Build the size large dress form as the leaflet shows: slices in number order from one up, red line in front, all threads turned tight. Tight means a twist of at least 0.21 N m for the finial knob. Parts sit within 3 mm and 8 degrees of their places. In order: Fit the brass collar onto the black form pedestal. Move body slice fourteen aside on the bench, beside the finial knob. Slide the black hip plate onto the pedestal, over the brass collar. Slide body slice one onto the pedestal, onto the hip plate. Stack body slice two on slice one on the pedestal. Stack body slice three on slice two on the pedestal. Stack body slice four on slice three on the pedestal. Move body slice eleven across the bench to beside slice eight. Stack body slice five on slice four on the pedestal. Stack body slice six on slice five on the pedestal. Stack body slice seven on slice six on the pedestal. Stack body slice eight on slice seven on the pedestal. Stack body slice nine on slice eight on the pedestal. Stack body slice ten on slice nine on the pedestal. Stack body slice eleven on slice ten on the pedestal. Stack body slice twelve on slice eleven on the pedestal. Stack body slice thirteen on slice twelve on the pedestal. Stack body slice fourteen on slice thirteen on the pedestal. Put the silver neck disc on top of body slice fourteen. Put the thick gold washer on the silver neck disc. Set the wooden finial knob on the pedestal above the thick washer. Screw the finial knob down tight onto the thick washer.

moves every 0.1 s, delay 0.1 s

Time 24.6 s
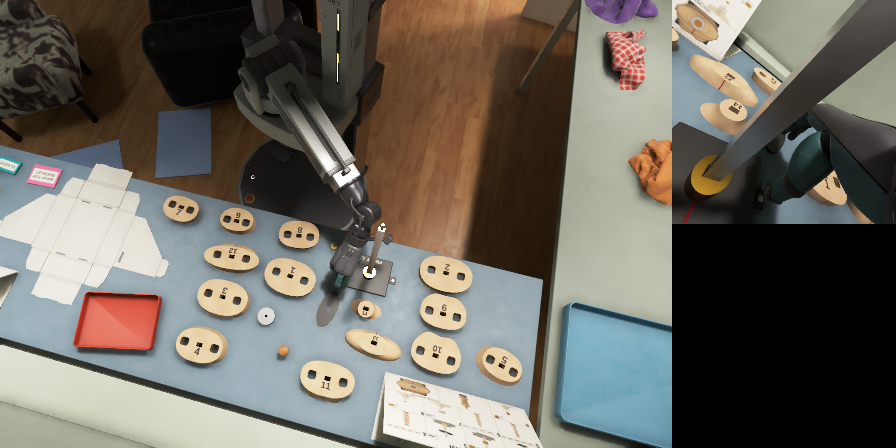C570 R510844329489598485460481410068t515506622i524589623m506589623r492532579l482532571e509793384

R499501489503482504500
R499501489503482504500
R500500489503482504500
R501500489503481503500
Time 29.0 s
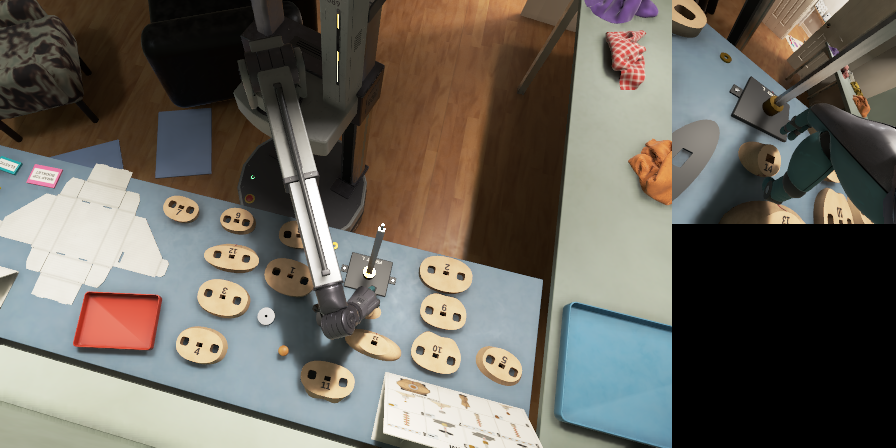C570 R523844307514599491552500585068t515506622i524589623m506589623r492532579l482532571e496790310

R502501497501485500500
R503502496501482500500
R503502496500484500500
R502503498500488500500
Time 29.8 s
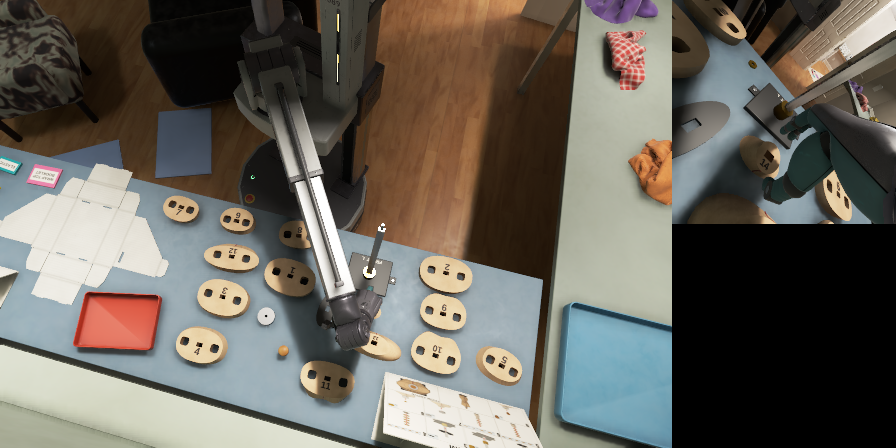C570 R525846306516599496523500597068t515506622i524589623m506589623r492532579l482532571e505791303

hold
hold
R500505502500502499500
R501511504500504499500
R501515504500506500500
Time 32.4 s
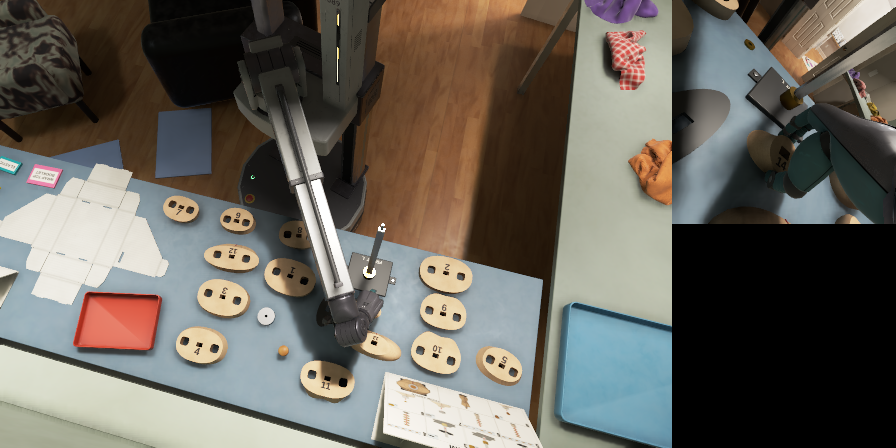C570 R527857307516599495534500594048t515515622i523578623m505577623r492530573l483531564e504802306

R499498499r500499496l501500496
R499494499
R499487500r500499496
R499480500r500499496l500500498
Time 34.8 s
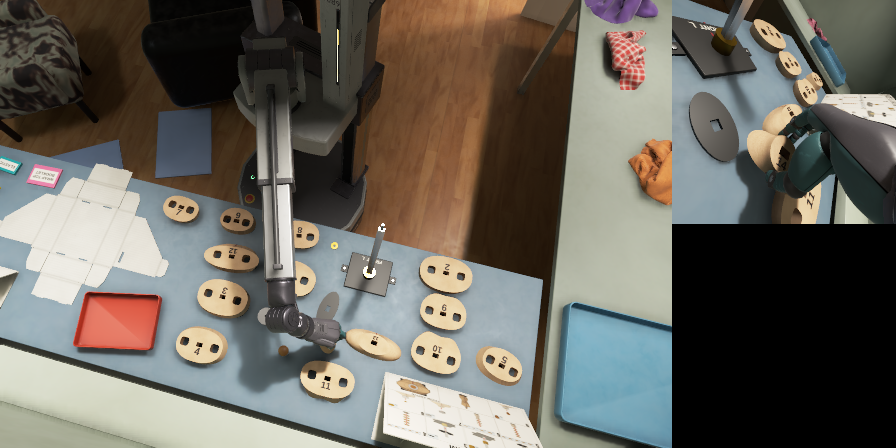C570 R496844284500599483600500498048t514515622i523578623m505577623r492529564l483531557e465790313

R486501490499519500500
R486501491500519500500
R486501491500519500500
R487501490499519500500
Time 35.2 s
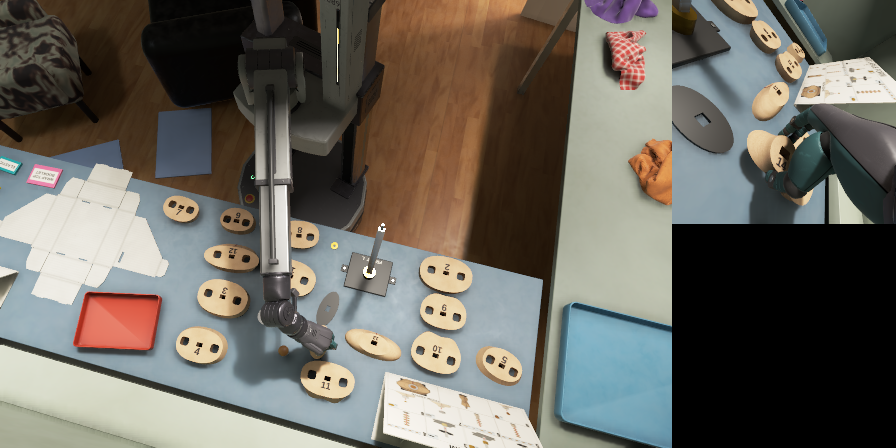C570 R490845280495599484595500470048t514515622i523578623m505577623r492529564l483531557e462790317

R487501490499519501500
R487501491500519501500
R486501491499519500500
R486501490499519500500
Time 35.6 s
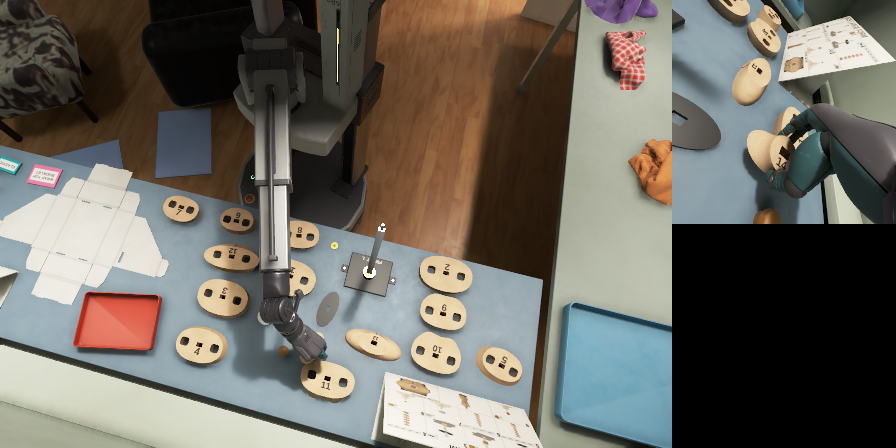C570 R484846275490599486583500444048t514515622i523578623m505577623r492529564l483531557e462791319

R487500490500519500500
R487500490500519500500
R486501490499519501500
R486501490499519501500
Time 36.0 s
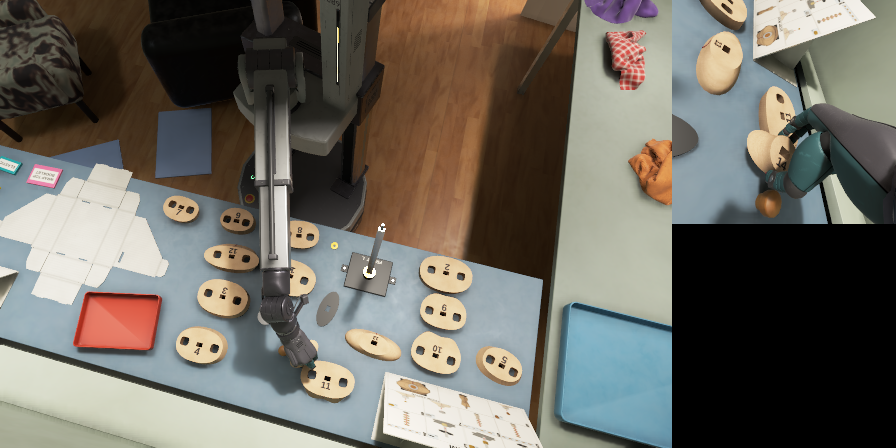C570 R478846271487599489563500423048t514515622i523578623m505577623r492529564l483531557e462791320

R486501490499519500500
R486501489500519500500
R486502489500519501500
R485502488500519501500
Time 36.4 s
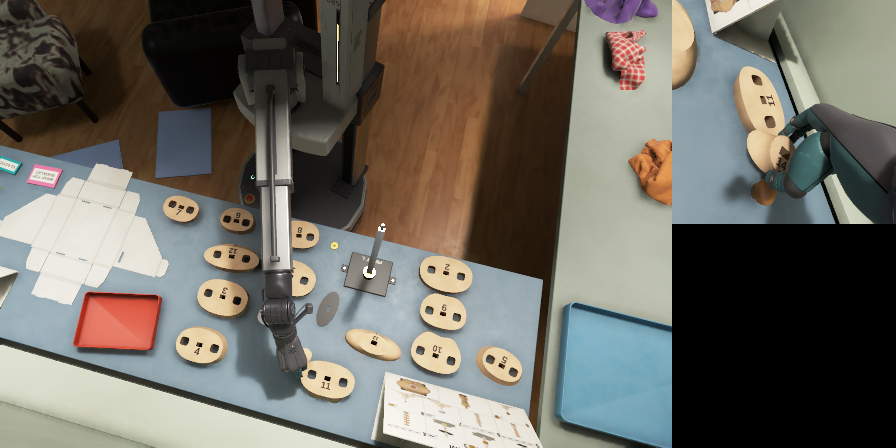C570 R473847267485599493539500408048t514515622i523578623m505577623r492529564l483531557e463792319

R484502488500520501500
R484502488500519501500
R484503487499519501500
R483504486500520500500
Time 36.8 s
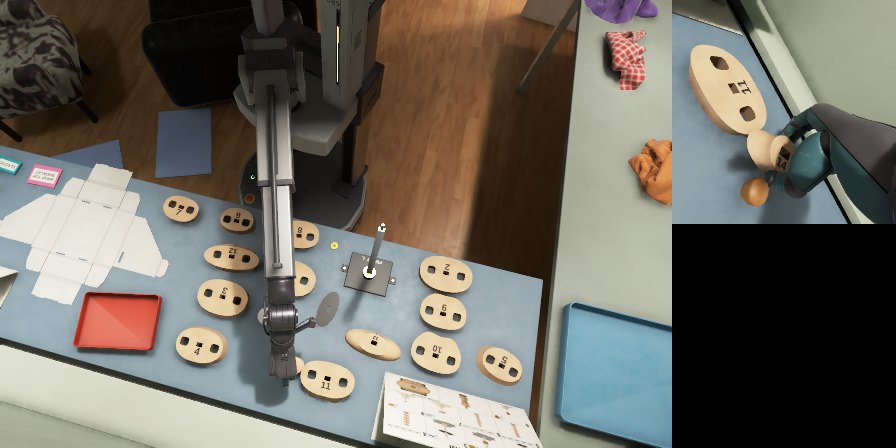C570 R466848262483599498511500401048t514515622i523578623m505577623r492529564l483531557e465793315

R483505487500519500500
R484507487500517501500
R487509490500514501500
R491510493500511501500
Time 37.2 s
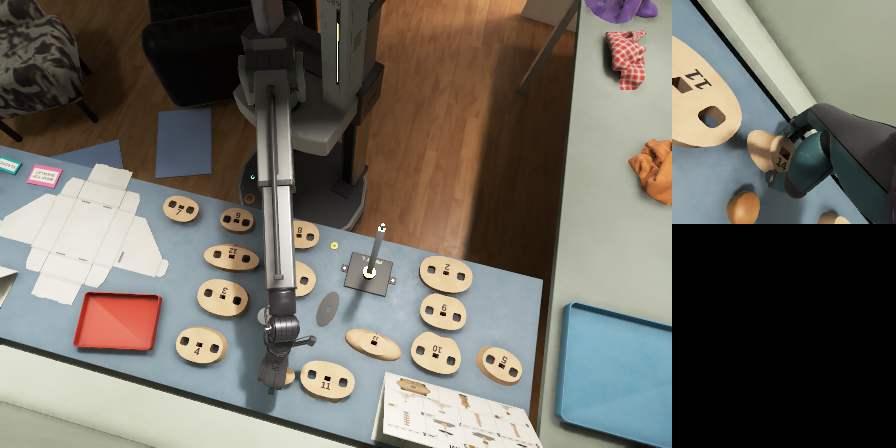C570 R460851256483599502484500401048t514515622i523578623m505577623r492529564l483531557e465795308

R495508497500507501500
hold
hold
hold
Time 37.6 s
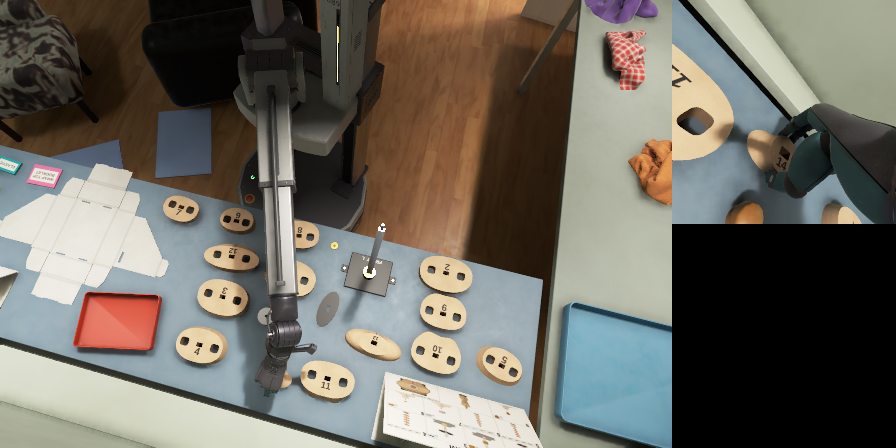C570 R458853255483598504476500403048t514515622i523578623m505577623r492529564l483531557e466798305

R500504500500501500500
R500508500499502500500
R500509500499502500500
R499508500499502500500t502536489i498479497m500481495r500500499
R499506500t500513498i500493500m500494499l501500500
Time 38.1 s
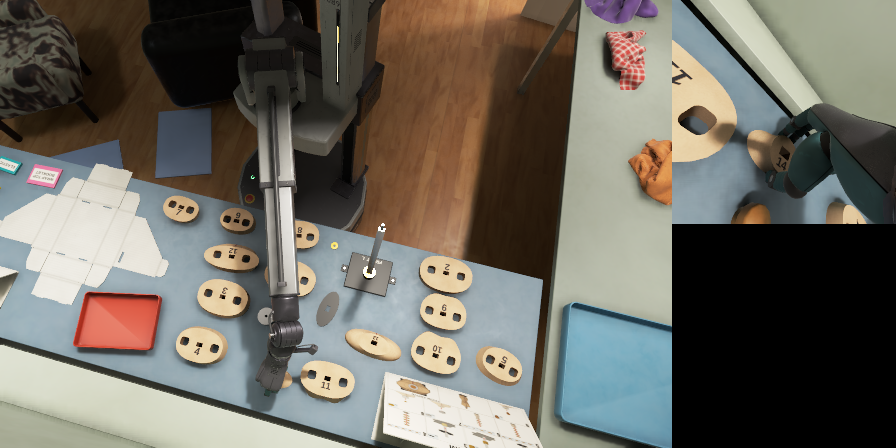C570 R458856255483598503474499403048t514515622i523578623m505577623r492529564l483531557e467801305

Rt500499500i500501500m500501500r499500500l499500500
Rr499500500l499500500
Rt501499500i500501500r499500500l500500501
Rm500500499r501500500l501500500
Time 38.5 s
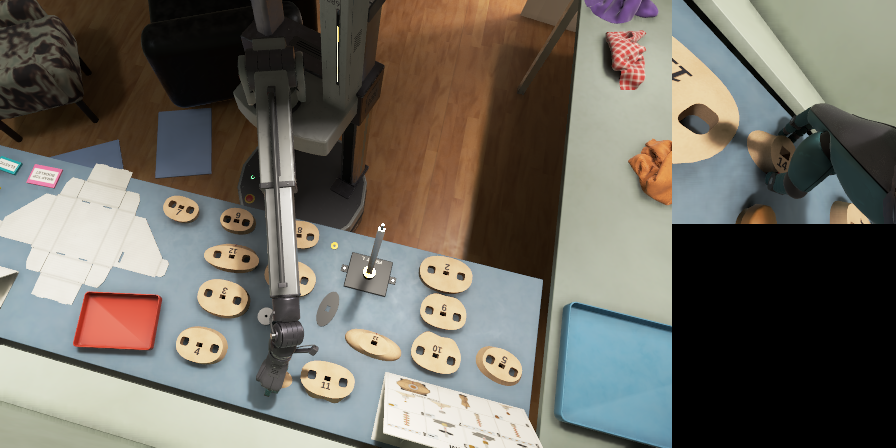C570 R458858255483598503473498404052t514513622i524580623m505579623r491529564l482531556e468802305

Rt501498500i500503500m500502500r501500500
Rt501494499i500506500m500507500r500500503l500500502
Rt501492499i500509499m501510500r500499505l501499506
Ri500508499m501509500r499502509l500500510
Rt500498500m501504499l500501510
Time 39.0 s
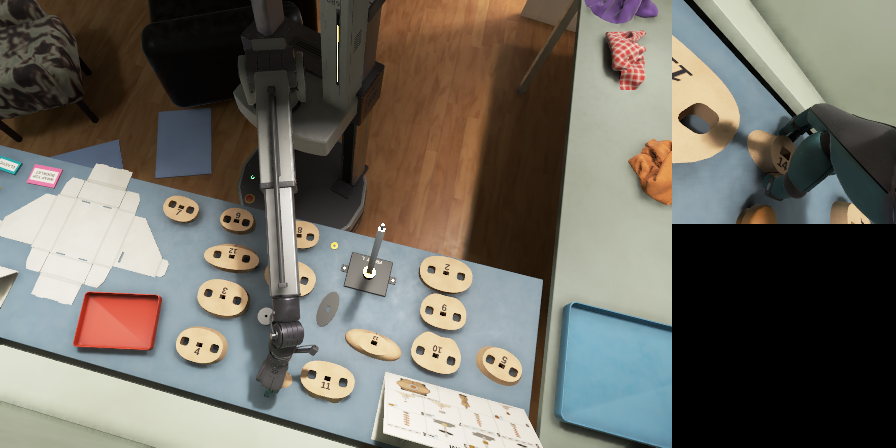C570 R458858255483598503473498404064t515507622i524586623m506585623r492528567l482531558e468802306

Ri500501500m500501500r500501504
Ri500499500r500501503l500502505
Rt500501500r500501503l500501502
Ri500499500l500501502
Rl500500502
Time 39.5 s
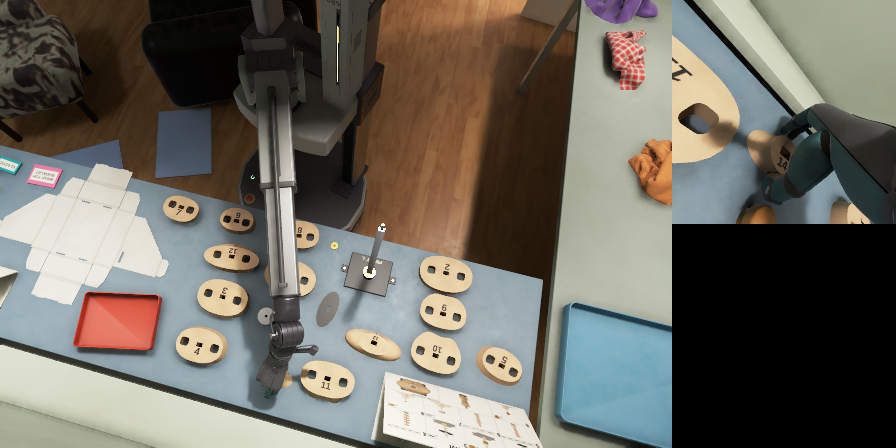C570 R458858255483598503473498404069t515506622i524590622m506590623r492531577l482532569e468802306

hold
R499499500
R500497500
R500494500
R501489500
R502484500
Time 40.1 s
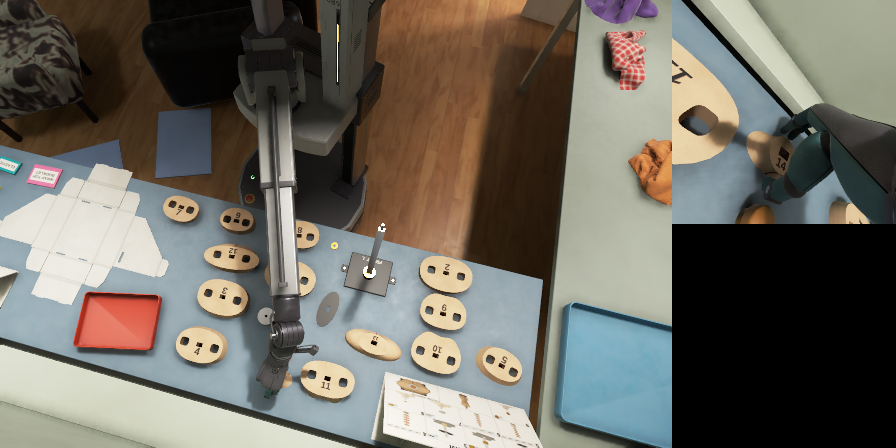C570 R459856255483598503473498404069t515506622i524590622m506590623r492531578l482532570e468801306

R503479499
R503475499
R502479499
R501485499
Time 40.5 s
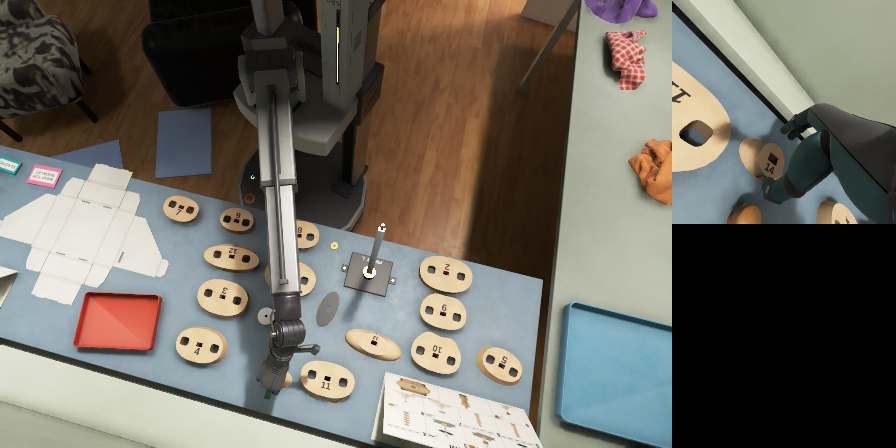C570 R460848255483598503473498404069t515506622i524590622m506590623r492531578l482532570e469794306

R500492500
R500498500
hold
R499500500
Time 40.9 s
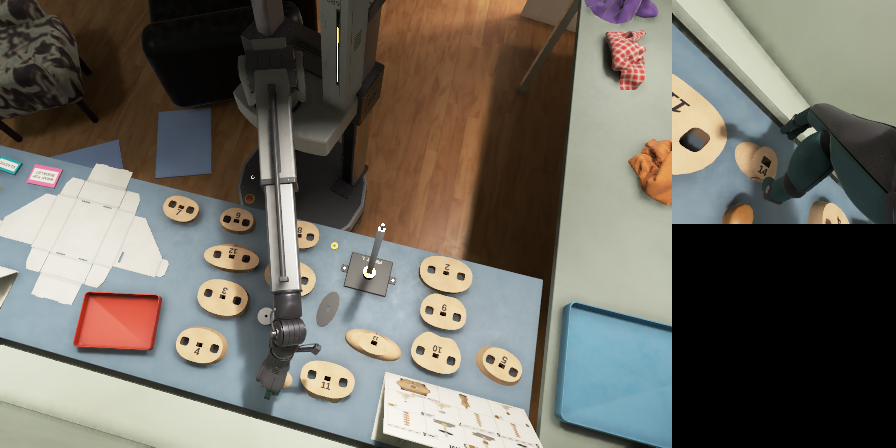C570 R461844254483598503473498404069t515506622i524590622m506590623r492531578l482532570e470790305

hold
Rt500498500i499502500m500495499
Rt500494501i496507499m499481496
Rt500488501i494511497m499464486
Rt500487500i494511496m500456472
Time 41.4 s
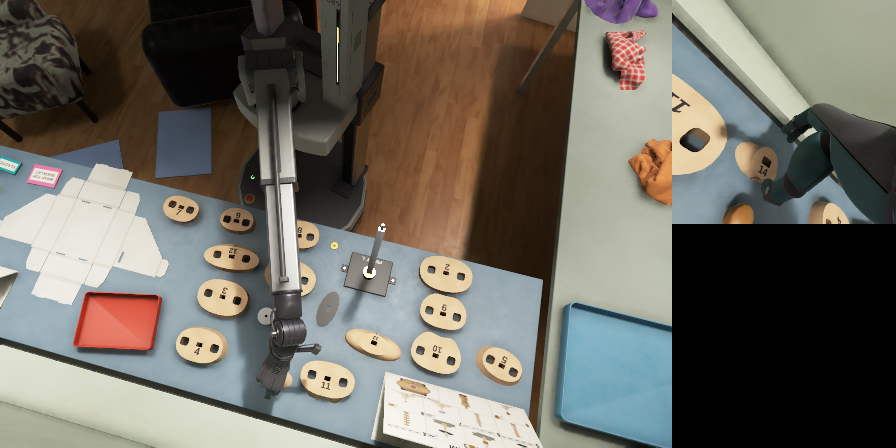C570 R461844254483598503473498404069t515502622i521594622m506578621r492531578l482532570e470790305

Rt500490499i495508497m501469472
Rm501482478
Rm501493489
Rm500496494
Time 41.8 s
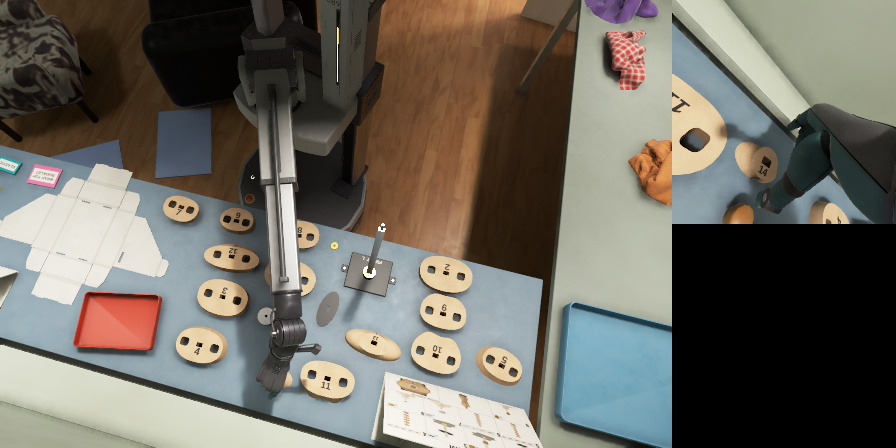C570 R461844254483598503473498404066t515490622i515603618m506539591r492531578l482532570e470790305

R499499500t500503500i500498500
R502496503501498499500t500506500i500495501
R505493507502495498500t500509500i500493502
R509494513502491496500t500511500i500491503
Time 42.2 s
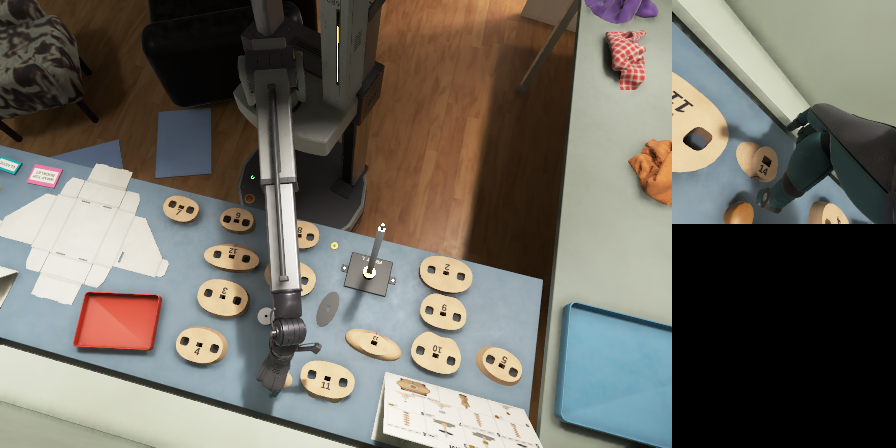C570 R462843255484599504475499403059t515494622i515600619m506536587r492531578l482532570e470790306

R512497519503487493500t501510498i500491502
R513500522504485492500i500491497
R513502522504484492500t500503498
R513503521504483491500t500502497
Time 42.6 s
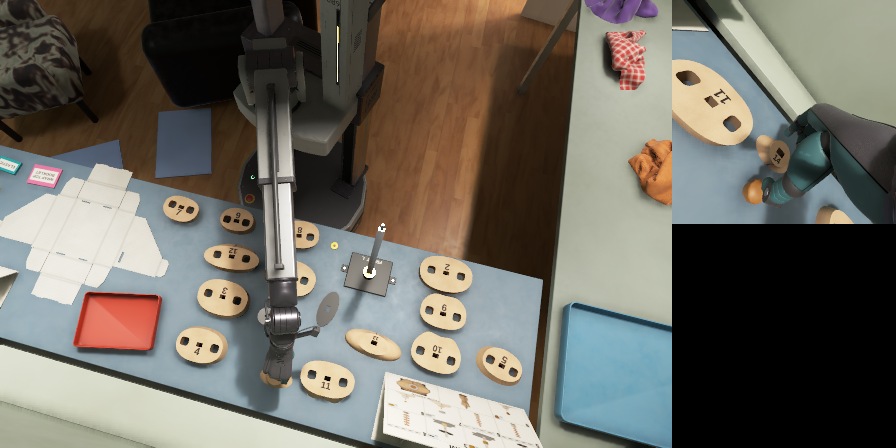C570 R467842263491599506494505400042t516505620i515589620m506536587r492531578l482532570e467787312

R512503520504483491500t500504501i500497501
R511503519504483491500t501513501i501487501m500499497r500499497l501500498
R511502518504484491500t500501498i500500499m500501500r499500500l501500501
R511502517505484491500t500504501i500495499m500500499r500500499l501500500
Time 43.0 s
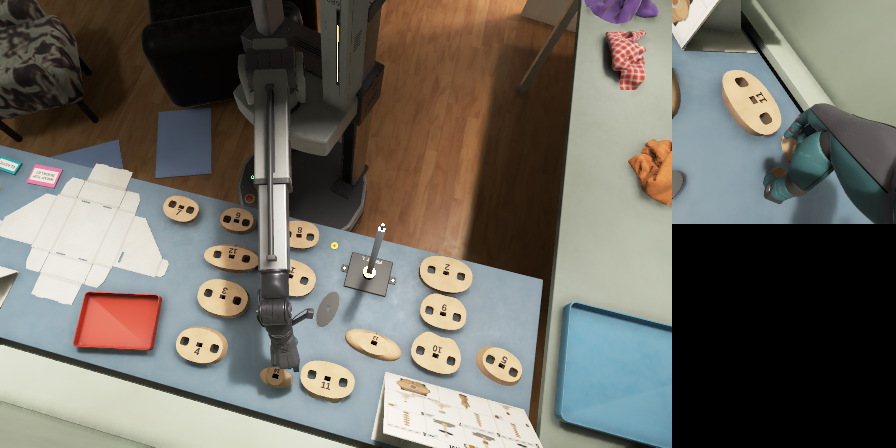C570 R473844272501599510520510402031t516513620i516581619m506536585r492531577l482532569e461787318

R511502517505484491500t500510500i501490498m500499497r500499496l501500498
R511502517504483491500t499496499i499504499m500500501r500500501l500501501
R512502517504483491500t499494496i499508499r500500501
R512502517505483491500
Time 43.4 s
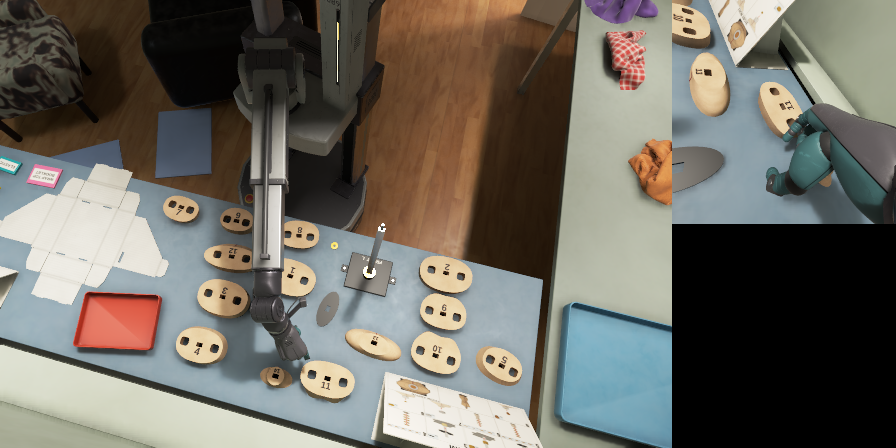C570 R479844280510598517544511411028t515515619i516579618m506536585r491531577l482532569e457788319

R512502517505484491500
R513503518505484491500
R513503519505483491500t500499500
R514503520504483491500
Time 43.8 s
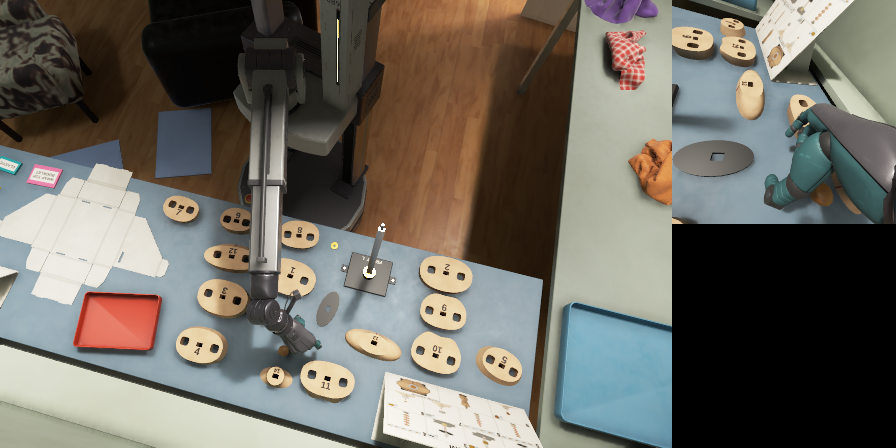C570 R485845288517595527565510425038t515508616i515587617m506536587r491531578l481532570e454791318

R515504521504483491500
R515506521505485492500
R514507519504486493500
R510508515503489495500
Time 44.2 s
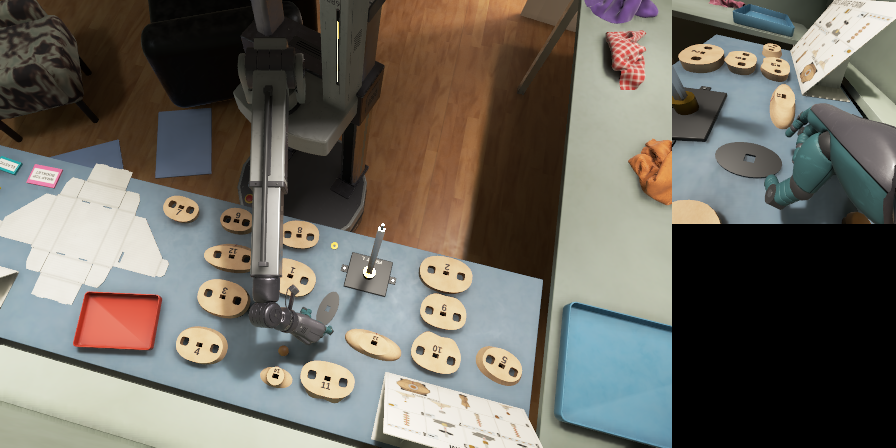C570 R492847297520591536582504443039t515508617i515587617m506536587r491531578l481532570e455796317

R507509511503493496500
R503507506502496497500
R501503502
hold
